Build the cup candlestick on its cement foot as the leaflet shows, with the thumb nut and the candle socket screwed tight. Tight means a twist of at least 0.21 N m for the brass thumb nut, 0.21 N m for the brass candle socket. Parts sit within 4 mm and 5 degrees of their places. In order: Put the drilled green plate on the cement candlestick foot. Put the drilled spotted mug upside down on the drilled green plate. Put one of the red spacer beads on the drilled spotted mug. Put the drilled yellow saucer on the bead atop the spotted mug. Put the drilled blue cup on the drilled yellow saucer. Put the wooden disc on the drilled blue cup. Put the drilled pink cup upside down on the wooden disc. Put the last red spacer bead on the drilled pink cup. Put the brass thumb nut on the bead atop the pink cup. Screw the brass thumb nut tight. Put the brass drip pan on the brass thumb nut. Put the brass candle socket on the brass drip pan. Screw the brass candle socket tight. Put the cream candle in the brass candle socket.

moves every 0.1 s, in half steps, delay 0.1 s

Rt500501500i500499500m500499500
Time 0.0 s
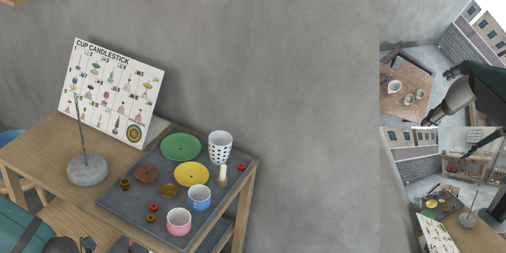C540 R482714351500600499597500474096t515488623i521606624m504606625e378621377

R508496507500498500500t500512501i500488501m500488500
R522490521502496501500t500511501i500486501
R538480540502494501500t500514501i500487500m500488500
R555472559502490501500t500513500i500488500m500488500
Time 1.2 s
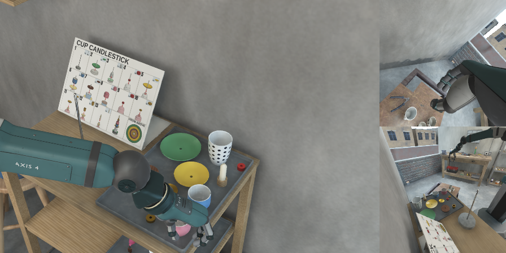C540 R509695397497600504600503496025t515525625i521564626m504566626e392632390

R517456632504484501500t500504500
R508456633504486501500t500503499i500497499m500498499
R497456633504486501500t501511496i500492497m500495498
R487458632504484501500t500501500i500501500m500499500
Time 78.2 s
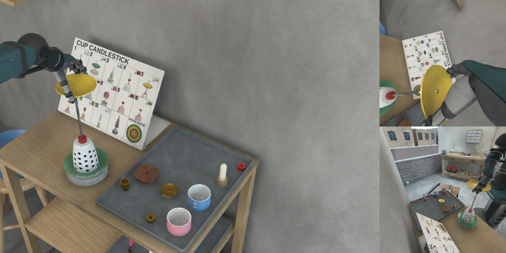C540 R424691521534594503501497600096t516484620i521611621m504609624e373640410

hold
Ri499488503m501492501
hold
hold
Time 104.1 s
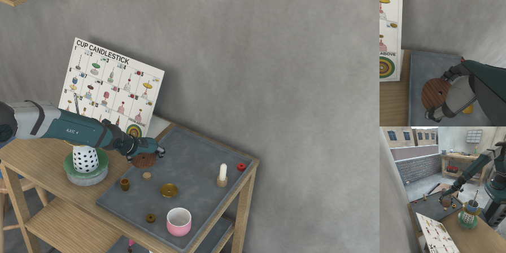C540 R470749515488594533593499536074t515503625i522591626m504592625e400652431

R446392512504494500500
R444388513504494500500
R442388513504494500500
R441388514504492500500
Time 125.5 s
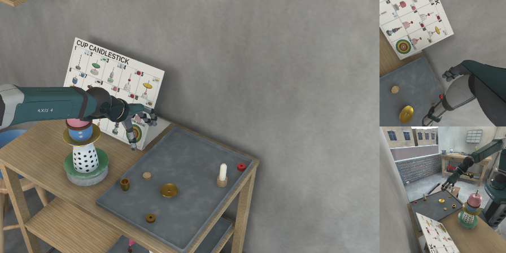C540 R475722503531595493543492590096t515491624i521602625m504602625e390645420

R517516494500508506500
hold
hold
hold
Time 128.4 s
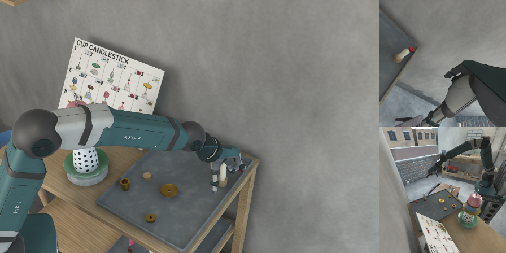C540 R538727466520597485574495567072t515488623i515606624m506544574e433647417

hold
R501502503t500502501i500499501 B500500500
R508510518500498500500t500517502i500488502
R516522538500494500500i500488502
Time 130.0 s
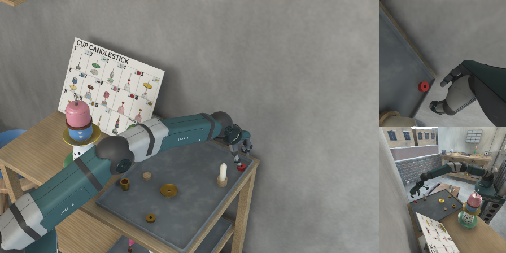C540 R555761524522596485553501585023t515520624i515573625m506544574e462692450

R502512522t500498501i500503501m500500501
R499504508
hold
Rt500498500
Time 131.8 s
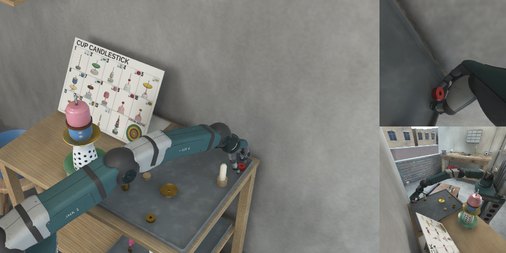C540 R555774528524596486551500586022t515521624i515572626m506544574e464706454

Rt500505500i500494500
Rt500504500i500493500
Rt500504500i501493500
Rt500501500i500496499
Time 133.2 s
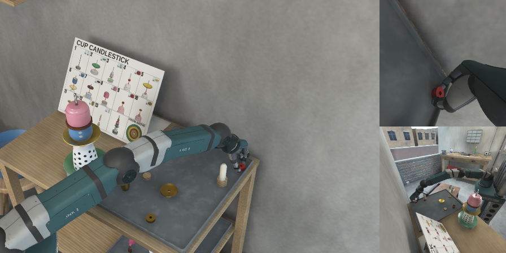C540 R555774528524596486551500586011t515528624i515564625m507544568e464706454

R498454499t501510498i501490498m500500497
R489430500t501507499i501494499m500500497
R477418500500498500500t501506499i501494499m500501498
R451418499500496500500m500501500
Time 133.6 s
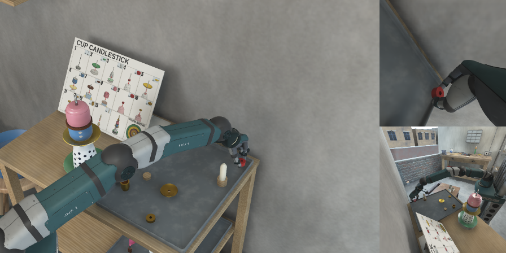C540 R555766528524596486551500586011t515528624i515564626m507544565e463700453

R427424496500494500500m500500501
R406428495500492500500i501493498
R394428497499490502500t501508498i501492498
R390428497499488502500t501509498i501491498
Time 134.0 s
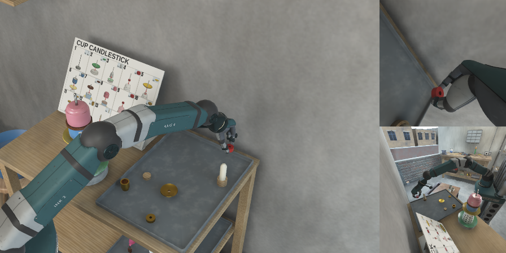C540 R538748527525596488546499589012t515528624i515564626m507544565e449672448

R388428497499488502500t501511497i501490497m500500499
R388428497499488502500t501512497i502489497
R388428497499488502500t501513497i502487496m500501498
R388428497497486501500
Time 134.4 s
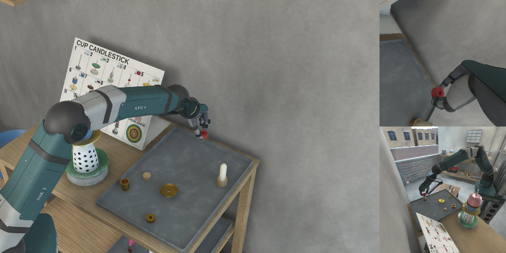C540 R517735526526596490539499592011t516528624i515564626m507544564e437659442

R388428497497486503500t501512497
R389428499499486502500
R389428499499484502500
R387428499499484502500
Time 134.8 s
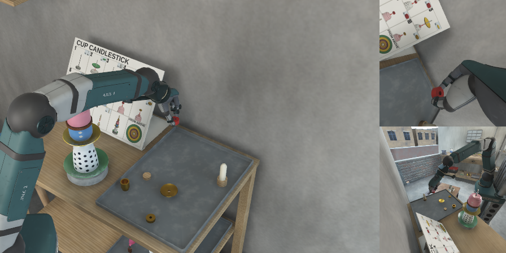C540 R491718524527596493528499596011t516528624i515564626m507545563e420646429

R387428499499484502500
R387428500499482502500
R385428500497480501500
R383432499497480501500
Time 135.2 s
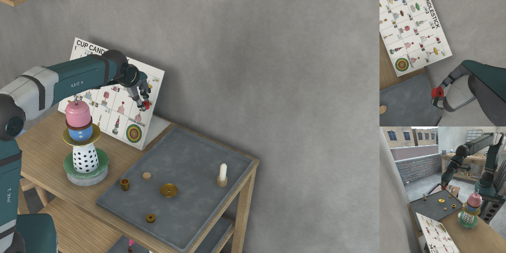C540 R471704523528596496517499598011t516528624i515564626m507545563e411642421

R379438498499478502500
R375450498499478502500
R372464499499476502500
R380482500499476502500
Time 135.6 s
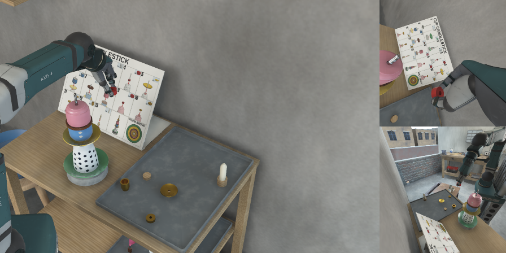C540 R447692522528596500502500600011t516528624i515564626m507545563e403639411

R394494499499478502500
R416500501499482502500
R440504501499488502500
R467504503
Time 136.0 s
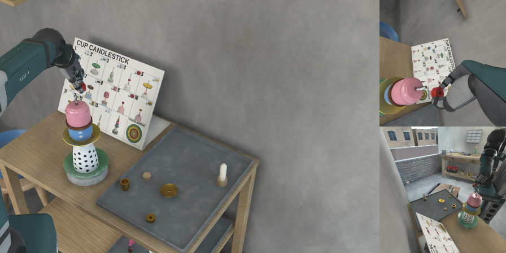C540 R426690521528596504486500599011t516528624i515564626m507545563e400639405

Rt500508498i501492498
Rt500505499i501495499m500500501
Rt500506499m500499502
R497500501
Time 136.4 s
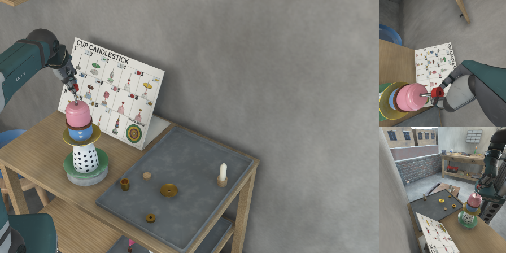C540 R422690521527596504484500599012t515528624i515564626m507545563e400639404

Rm500499502
R497500501
R497500501500498500500
hold
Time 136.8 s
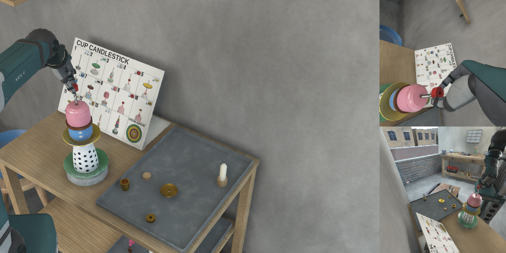C540 R422690521527596504483500599011t515528625i515564626m507544565e400639404

R500500500500500500500
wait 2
R503510499
R505520498
R505522498
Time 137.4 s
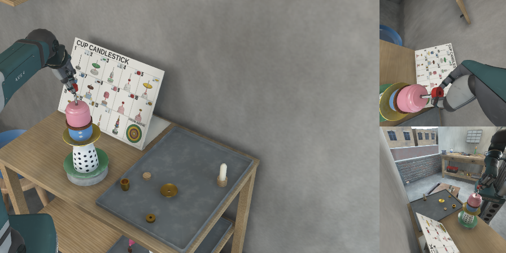C540 R422691521527596504483500599011t515528625i515564626m507544565e400639404

R503518499
hold
hold
hold
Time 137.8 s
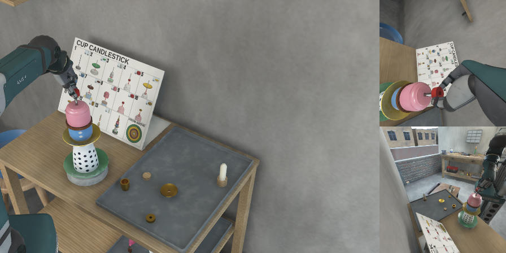C540 R423695521527596504484500599011t515528625i515564626m507544565e400639404

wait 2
R501500498
hold
R501500498500500500500
hold
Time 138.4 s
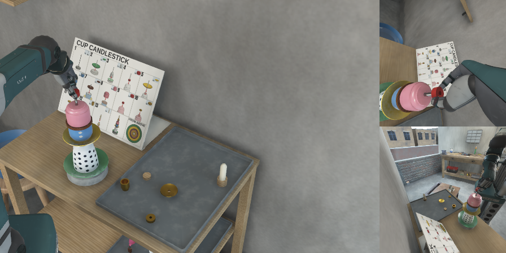C540 R423695521527596504484500599011t515528625i515564626m507544565e400639404

hold
R502500501500508504500
R502500501502516511500
R504502500504524518500
R504504500506532524500
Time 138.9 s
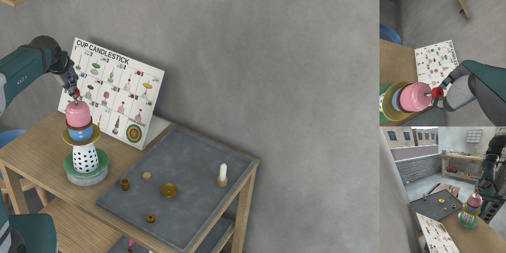C540 R423695521524597503489499599011t515528625i515564626m507544565e400639404

R504504500507536526500
R507504498507538528500
R507506498505538527500
R505506498507536526500
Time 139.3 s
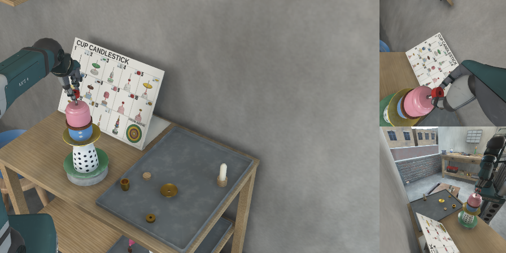C540 R423696521506600504515495599011t515528625i515564626m507544565e400639404

R505508498507536526500
R506506496507538526500
R505506498505534526500
R505508498505530521500
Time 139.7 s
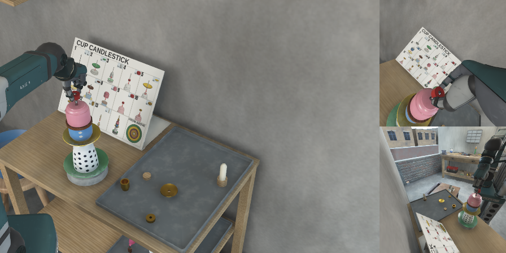C540 R423697521487599509542497591011t515528625i515565626m507544565e400639403

R503516497505520515500t502506498m500500501
R503524499504512508500
R501528498
R501528498
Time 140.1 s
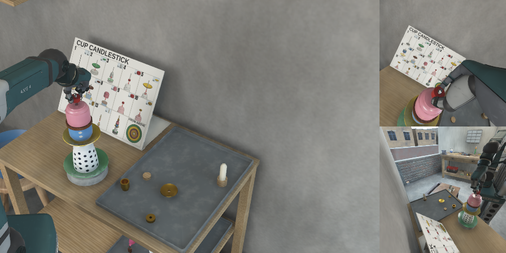C540 R423700521478596515556500583011t516528624i515565626m507544566e400639402

R500518500
hold
hold
Rt500506499
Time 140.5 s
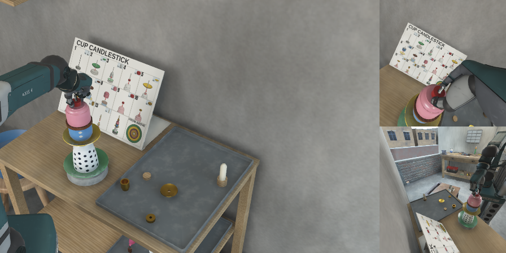C540 R424704521478596515557500582011t516528624i515565626m507544566e400639403

Rt500504499i501495499
Rt500502500i500498500
Rt500499500i500501500
Rt500497500i500503500
Rt500495500i500505500
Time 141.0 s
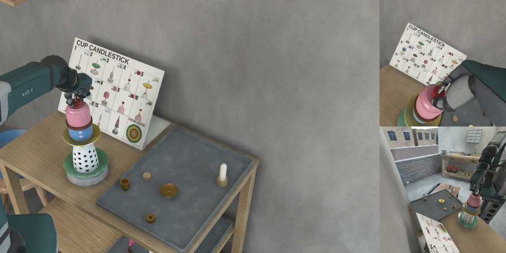C540 R424704521478596515557500582013t516526624i515565626m507544566e400639403

Rt500488500i500514499m500499503
Rt499493500i500514499m500500505
Rm499500506
Ri500501500m499500505
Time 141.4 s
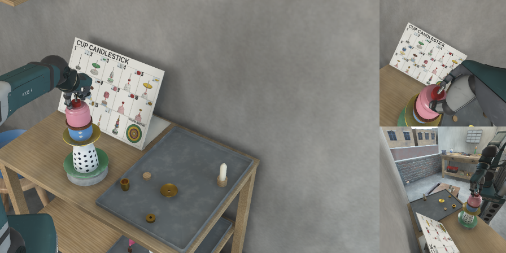C540 R424704521478596515557500583027t516518624i515577625m507543569e400639403

Ri500497500
hold
hold
R515488489500504500500m500500501
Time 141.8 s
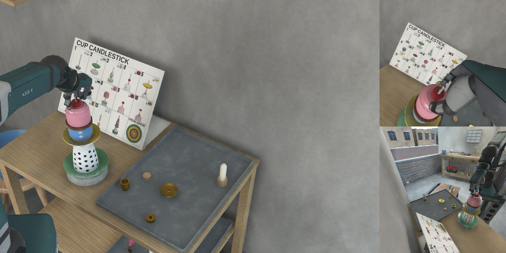C540 R423704521478596515557500583028t515517624i515577625m506543574e400639403

R530478477500510500500
R546480464500514500500
R560494454500518500500t500502500i500497500
R565528445500520500500t500504500m500500499
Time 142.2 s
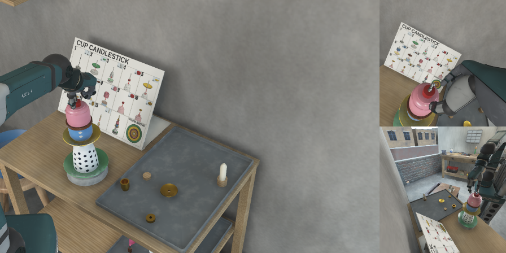C540 R429701517478596517561500579028t515517624i515577625m506543574e399639399

R563564440502522501500t500502500m500501500
R564584438502524501500t500503500i500497500
R564590436501524503500t500499500i500501500
R565588435500524500500t500504500i500496500m500500499
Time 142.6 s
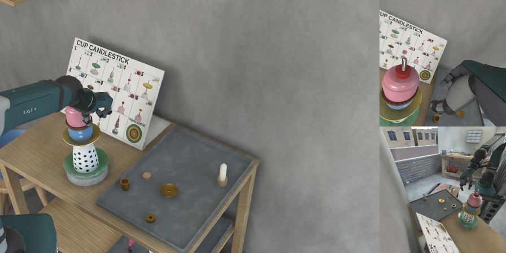C540 R442712505480596521573500568024t515520624i516574625m506544574e397639395

R567588435500524500500t500499500i499500500m500499500
R568588433500526500500
R570586432500526500500m500500501
R570584432501526498500
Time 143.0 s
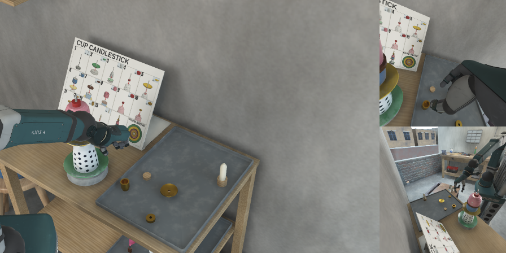C540 R456733491483595526585501552023t515520624i515573625m506543574e398639399

R571584430501526498500
R571584430501526498500
R570582432500526500500
R564572438498522499500
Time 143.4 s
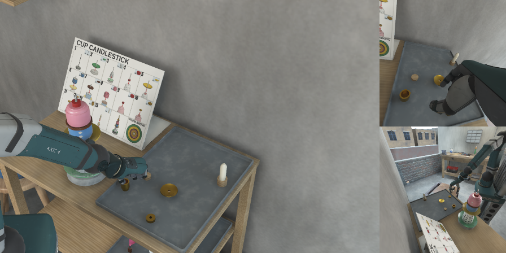C540 R469748480488595529593500538024t515520624i515574625m506543574e404639405

R554562446498518499500
R541546458501514498500
R529532468501510498500
R515516482
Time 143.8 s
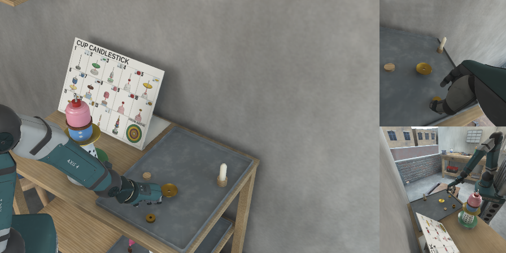C540 R479761470492595530597500525024t515520624i515574625m506543574e415641413

R507504492500502500500
hold
hold
hold
